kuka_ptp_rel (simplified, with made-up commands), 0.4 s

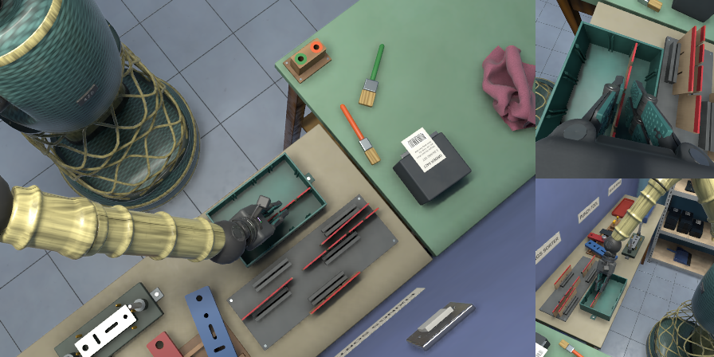R joints 139 3 24 109 37 -23 82, 708 88 70, 10 55 -83, 98 -18 0, 14. Torso joints 584. Camera 813 -39 1343, -13 14 -98, 75 67 -1

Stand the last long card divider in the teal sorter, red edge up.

PTP_REL {A1 2.25, A2 -1.36, A3 -1.89, A4 -4.36, A5 -0.92, A6 -6.24, A7 2.96}
